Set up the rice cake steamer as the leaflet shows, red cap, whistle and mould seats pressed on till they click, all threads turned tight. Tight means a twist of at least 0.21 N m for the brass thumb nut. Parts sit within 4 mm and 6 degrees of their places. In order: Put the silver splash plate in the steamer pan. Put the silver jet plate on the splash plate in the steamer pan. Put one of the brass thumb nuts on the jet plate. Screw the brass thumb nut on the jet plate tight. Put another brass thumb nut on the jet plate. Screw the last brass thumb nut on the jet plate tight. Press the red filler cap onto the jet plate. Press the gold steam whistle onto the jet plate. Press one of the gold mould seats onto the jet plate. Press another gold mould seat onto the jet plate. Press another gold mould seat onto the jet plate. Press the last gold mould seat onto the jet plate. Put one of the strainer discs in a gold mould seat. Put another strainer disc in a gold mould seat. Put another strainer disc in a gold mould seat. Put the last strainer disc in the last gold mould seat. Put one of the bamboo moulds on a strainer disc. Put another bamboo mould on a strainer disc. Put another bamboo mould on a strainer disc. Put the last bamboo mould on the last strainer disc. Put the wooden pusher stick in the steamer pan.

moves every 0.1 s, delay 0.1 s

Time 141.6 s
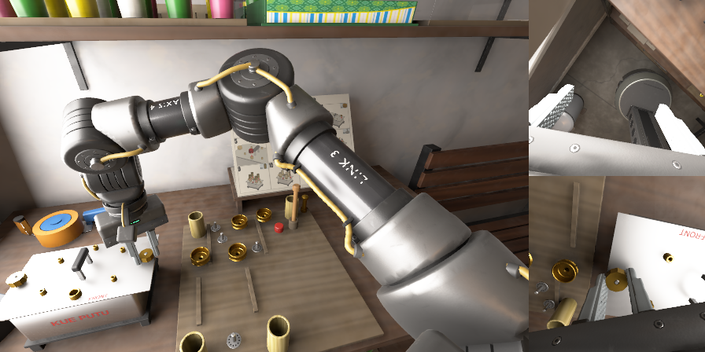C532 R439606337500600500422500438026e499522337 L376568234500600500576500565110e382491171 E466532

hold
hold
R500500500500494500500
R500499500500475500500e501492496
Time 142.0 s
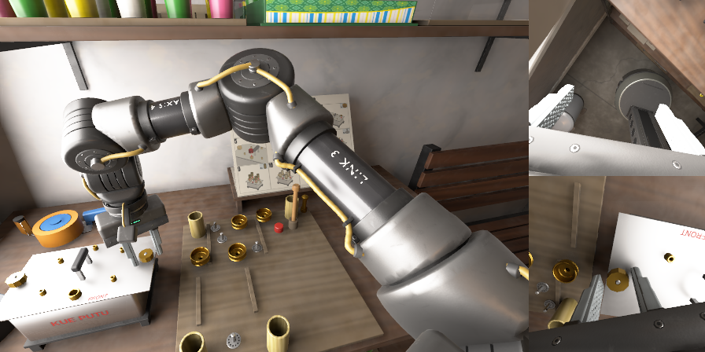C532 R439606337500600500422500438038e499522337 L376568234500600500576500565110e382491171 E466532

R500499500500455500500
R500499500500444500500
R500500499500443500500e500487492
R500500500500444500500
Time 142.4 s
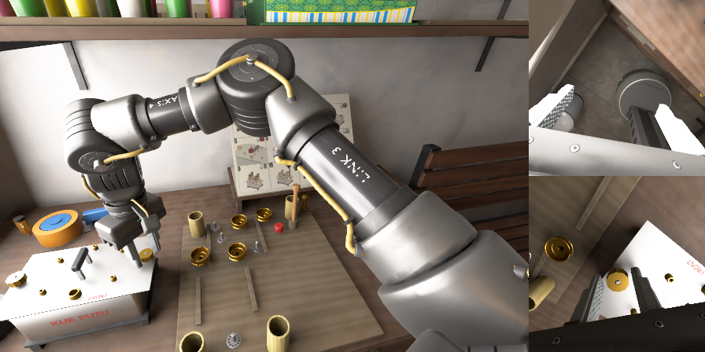C532 R439605337500600500473500404038e499517335 L376568234500600500576500565110e382491171 E466532

R501500500500443500500
R500500500500443500500e500487491
R500500500501443500500
R500499500501443500500
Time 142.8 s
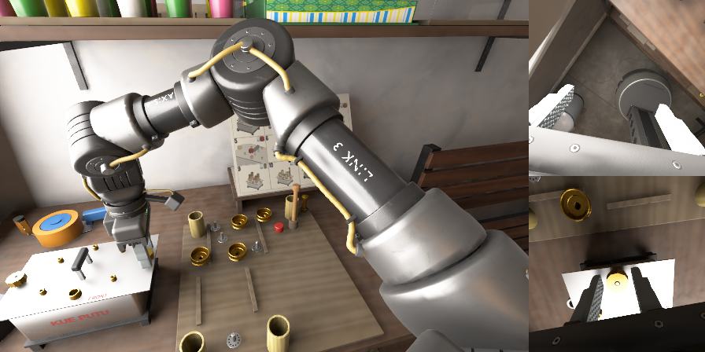C532 R439606337500600500542500409038e499513332 L376568234500600500576500565110e382491171 E466532

R500499500500444500500e500495496
R500500500500444500500e501499500
R500500500500444500500
R501500500500443500500e501499500
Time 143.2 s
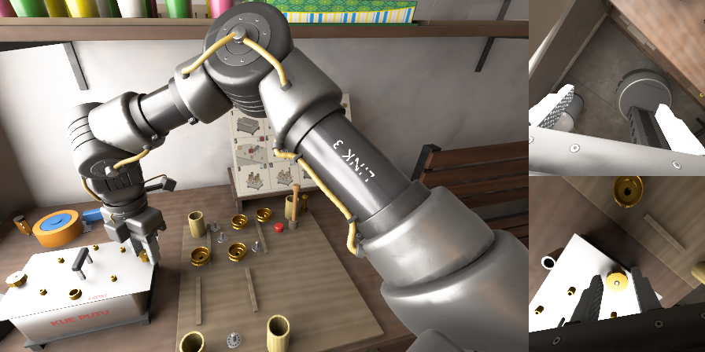C532 R439606337500600500597500477038e498510329 L376568234500600500576500565110e382491171 E466532

R500499500500443500500e501502502
R500500500500443500500
R500500500500443500500e500500500
R500500500501443500500
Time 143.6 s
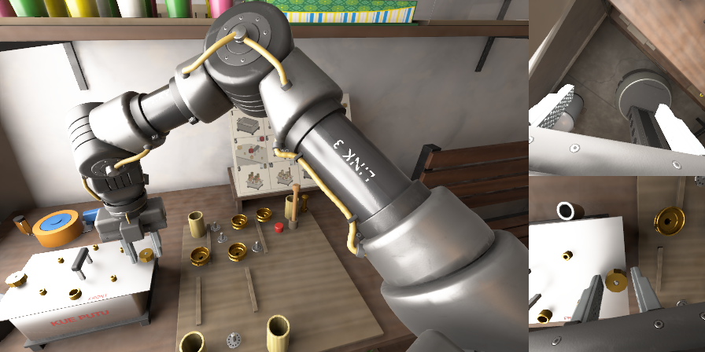C532 R439605337500600500584500555038e498510329 L376568234500600500576500565110e382491171 E466532

R500500500501443500500e501500501
R500499500500443500500e501501502
R501500500500444500500e501502502
R500500500500443500500e501500500
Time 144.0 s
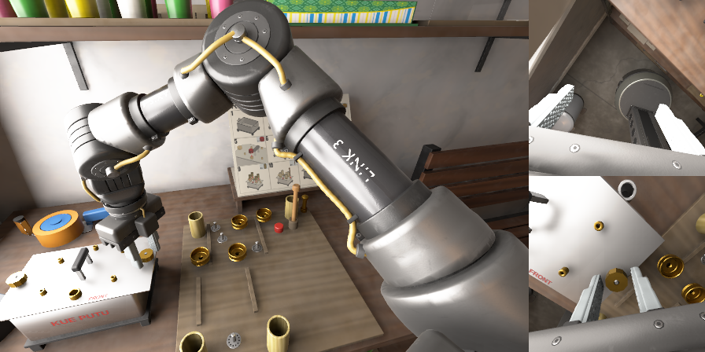C532 R439606337500600500518500598038e498510329 L376568234500600500576500565110e382491171 E466532

R500500500500443500500e500501501
R500499500500443500500e500500500
R500500500500443500500e500499499
R500500500500444500500e500499499
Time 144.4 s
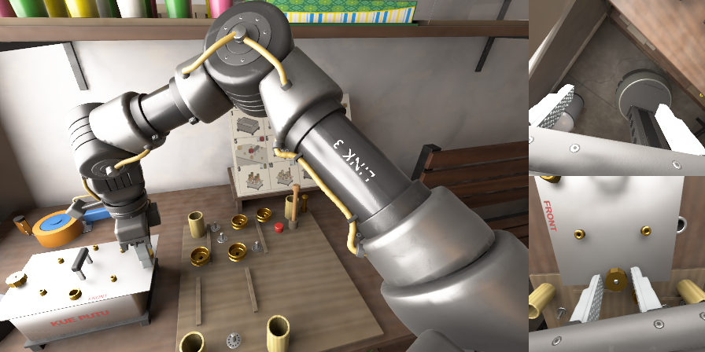C532 R439605337500600500442500581038e498510329 L376568234500600500576500565110e382491171 E466532

R500500500500443500500e500500500
R501500500501443500500e500500500
R501500500501448500500
R500500500500467500500
